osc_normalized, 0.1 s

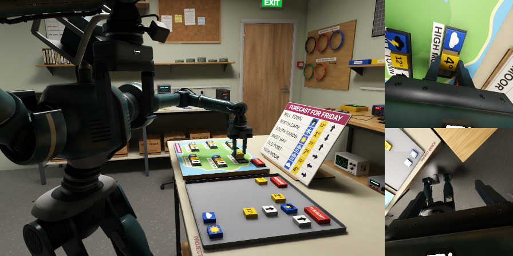R 358 -213 366, 0 0 -100, 0 -100 0, 110. L 393 548 55, 1 0 -100, 84 54 0, 35. Base. Camera 648 -583 433, -40 89 -22, 92 40 -2

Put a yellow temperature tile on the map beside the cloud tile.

[0.000, 0.000, 0.000, 0.000, 0.000, 0.000, -1.00, 0.000, 0.000, -0.019, 0.000, 0.000, 0.000, 0.51, 0.000, 0.000, 0.000]
